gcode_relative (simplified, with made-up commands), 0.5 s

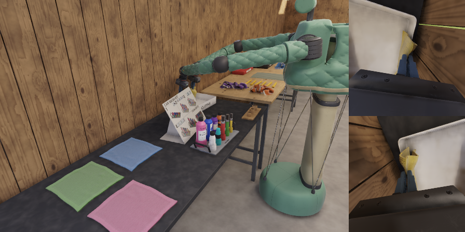R 946 -180 145, 24 -10 -97, -90 36 -26, 5. L 1016 -10 143, 24 -9 -97, 89 -37 26, 4. Base. Camera 421 1911 774, 30 -87 -39, -95 -31 -5

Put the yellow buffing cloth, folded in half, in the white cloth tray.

T1 G91 G1 X-27.5 Y11.5 Z-12.1 A0.0 B0.0 C0.0 S6.4
T2 G91 G1 X-28.7 Y11.6 Z-12.0 A0.0 B0.0 C0.0 S0.0
